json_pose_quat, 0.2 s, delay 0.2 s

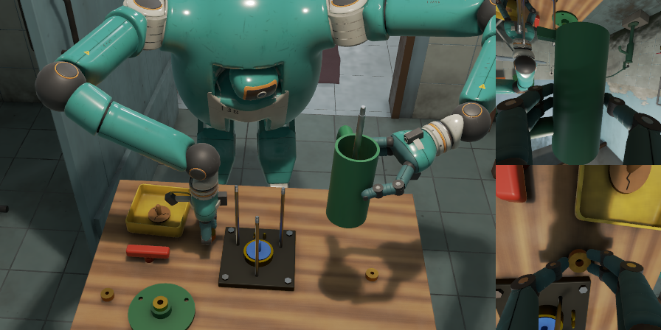R 437 -98 23, -11 0 -99, -99 0 11, 24, tips 0 -21 145, 12 20 146, -12 20 146. L 574 180 310, 36 -91 -22, 93 37 0, 67, tips 0 43 145, 12 -41 146, -12 -42 147. Base. Camera 1347 -26 1049, -74 1 -67, 3 100 -1
{"right": {"position": [0.437, -0.098, 0.023], "rotation": [0.039, 0.707, -0.706, -0.037], "gripper": 0.024, "thumb": [0.000, -0.021, 0.145], "index": [0.012, 0.020, 0.146], "middle": [-0.012, 0.020, 0.146]}, "left": {"position": [0.574, 0.180, 0.310], "rotation": [0.518, 0.436, 0.646, -0.352], "gripper": 0.067, "thumb": [0.000, 0.043, 0.145], "index": [0.012, -0.041, 0.146], "middle": [-0.012, -0.042, 0.147]}, "base": [0.000, 0.000, 0.000]}

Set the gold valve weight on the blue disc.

{"right": {"position": [0.436, -0.099, 0.107], "rotation": [0.039, 0.729, -0.683, -0.036], "gripper": 0.009, "thumb": [0.000, -0.009, 0.141], "index": [0.012, 0.011, 0.143], "middle": [-0.012, 0.009, 0.143]}, "left": {"position": [0.573, 0.180, 0.314], "rotation": [0.517, 0.435, 0.646, -0.354], "gripper": 0.052, "thumb": [0.000, -0.005, 0.127], "index": [0.012, -0.001, 0.134], "middle": [-0.012, 0.000, 0.135]}}
